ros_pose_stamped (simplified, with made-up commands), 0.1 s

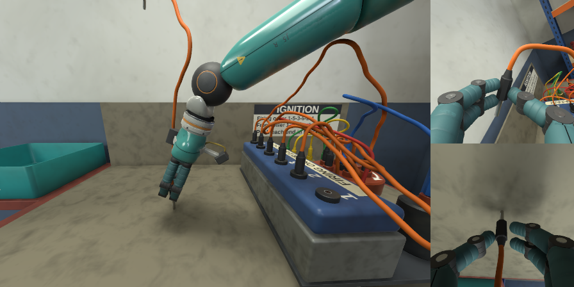R 502 67 897, 14 38 -92, -99 12 -10, 18, tips 0 -18 145, 12 17 146, -12 17 147. L 587 124 1326, 45 -89 -1, -74 -37 -56, 8, tips 0 15 145, 12 -10 146, -12 -11 146. Base. Head -4 13. Camera 201 -7 1070, 97 -7 -23, -7 -100 0
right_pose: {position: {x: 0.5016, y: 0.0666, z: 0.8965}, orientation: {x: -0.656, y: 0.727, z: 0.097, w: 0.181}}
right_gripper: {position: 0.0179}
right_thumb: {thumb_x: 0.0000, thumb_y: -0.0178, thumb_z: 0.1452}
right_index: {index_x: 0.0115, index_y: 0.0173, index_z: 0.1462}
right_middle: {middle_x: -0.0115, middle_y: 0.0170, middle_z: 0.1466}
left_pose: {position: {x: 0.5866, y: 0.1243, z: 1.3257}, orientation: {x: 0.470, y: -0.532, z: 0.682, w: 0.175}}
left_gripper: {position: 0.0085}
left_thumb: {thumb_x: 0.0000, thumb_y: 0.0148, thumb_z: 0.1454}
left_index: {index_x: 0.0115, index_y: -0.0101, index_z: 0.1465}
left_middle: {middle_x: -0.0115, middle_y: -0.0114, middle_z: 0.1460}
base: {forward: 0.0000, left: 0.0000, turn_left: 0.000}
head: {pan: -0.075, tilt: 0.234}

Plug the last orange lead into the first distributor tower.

right_pose: {position: {x: 0.5027, y: 0.0665, z: 0.8962}, orientation: {x: -0.655, y: 0.727, z: 0.096, w: 0.182}}
right_gripper: {position: 0.0110}
right_thumb: {thumb_x: 0.0000, thumb_y: -0.0139, thumb_z: 0.1452}
right_index: {index_x: 0.0115, index_y: 0.0134, index_z: 0.1462}
right_middle: {middle_x: -0.0115, middle_y: 0.0121, middle_z: 0.1466}
left_pose: {position: {x: 0.5864, y: 0.1244, z: 1.3258}, orientation: {x: 0.470, y: -0.532, z: 0.682, w: 0.175}}
left_gripper: {position: 0.0000}
left_thumb: {thumb_x: 0.0000, thumb_y: 0.0009, thumb_z: 0.1394}
left_index: {index_x: 0.0115, index_y: -0.0011, index_z: 0.1430}
left_middle: {middle_x: -0.0115, middle_y: -0.0002, middle_z: 0.1412}
